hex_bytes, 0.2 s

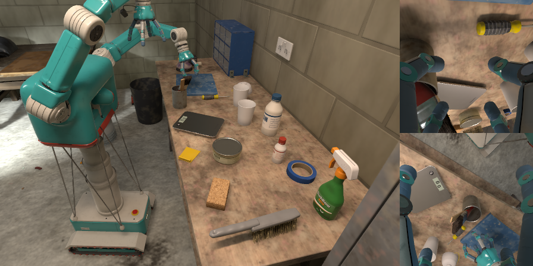R -219 263 1052, 0 100 0, 2 0 100, 126, tips 0 -73 123, 72 0 123, 0 72 123, -72 0 123. L -41 505 1270, 31 90 -31, 60 7 80, 66, tips 0 40 123, 40 0 123, 0 -40 123, -40 0 123. Camera 1559, 1 58 82, 100 -1 0

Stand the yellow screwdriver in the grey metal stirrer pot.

8008008008008008000008008008008008008008008008008008008007C388C8657D78C455C7AA800800800800800800800800800800800800
